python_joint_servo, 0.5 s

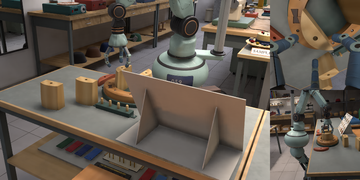R joints 53 16 121 12 41 -61, 239 -312 158, 2 5 -100, 100 -2 2, 83, tips 0 -49 146, 43 25 146, -42 25 147. Torso joints 290. Base. Camera 1563 -50 591, -91 -12 -39, -14 99 2
arm.servo_j([0.927, 0.283, 2.108, 0.214, 0.716, -1.068])
arm.gripper.move(0.083)
arm.move_thumb(0.000, -0.049, 0.146)
arm.move_index(0.043, 0.025, 0.146)
arm.move_middle(-0.042, 0.025, 0.147)
torso.move(0.290)
base.move(0.000, 0.000, 0.000)

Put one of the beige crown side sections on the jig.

arm.servo_j([0.886, 0.391, 1.855, 0.166, 0.818, -0.039])
arm.move_index(0.043, 0.025, 0.147)
arm.move_middle(-0.043, 0.025, 0.147)
